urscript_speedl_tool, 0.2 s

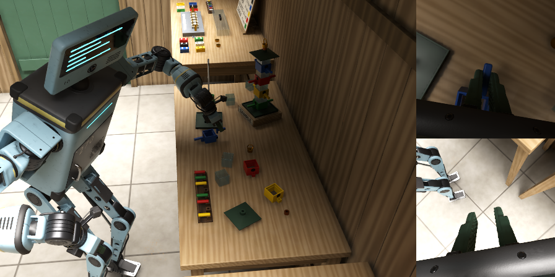R -348 993 749, 20 90 40, 89 1 -46, 27. L 47 1145 1559, 39 91 12, 30 0 -96, 11. Base. Camera 1968, -1 61 79, 100 1 0

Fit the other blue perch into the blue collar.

speedl(in_tool([0.000, 0.000, 0.000, 0.00, 0.00, 0.00]), a=5) # right
rq_move(193) # right
speedl(in_tool([-0.034, -0.035, 0.053, -0.01, 0.00, 0.02]), a=5) # left
rq_move(255) # left
set_base([0.000, 0.000, 0.00])
